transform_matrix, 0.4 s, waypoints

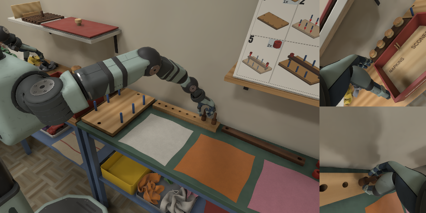R 650 -435 65, 0 0 -100, 71 -71 0, 28, tips 13 19 104, 20 59 106, 5 60 105, -8 34 55. L 361 422 208, 0 0 -100, -100 0 0, 81, tips 13 10 103, 18 -89 104, 3 -89 105, -11 -90 102. Base. Camera -165 -699 694, 69 44 -58, 55 -84 2
right matrix: 0.707 0.707 0.005 0.650 0.707 -0.707 0.003 -0.435 0.005 0.001 -1.000 0.065; gripper: 0.028; thumb: 0.013 0.019 0.104; index: 0.020 0.059 0.106; middle: 0.005 0.060 0.105; ring: -0.008 0.034 0.055
left matrix: 0.000 -1.000 -0.002 0.361 -1.000 0.000 -0.001 0.422 0.001 0.002 -1.000 0.208; gripper: 0.081; thumb: 0.013 0.010 0.103; index: 0.018 -0.089 0.104; middle: 0.003 -0.089 0.105; ring: -0.011 -0.090 0.102
base: 0.000 0.000 0.000

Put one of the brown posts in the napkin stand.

right matrix: 0.713 0.701 0.004 0.650 0.701 -0.713 0.002 -0.436 0.005 0.001 -1.000 0.065; gripper: 0.022; thumb: 0.013 0.023 0.104; index: 0.020 0.054 0.106; middle: 0.006 0.056 0.105
left matrix: 0.000 -1.000 -0.003 0.361 -1.000 0.000 -0.001 0.422 0.001 0.003 -1.000 0.208
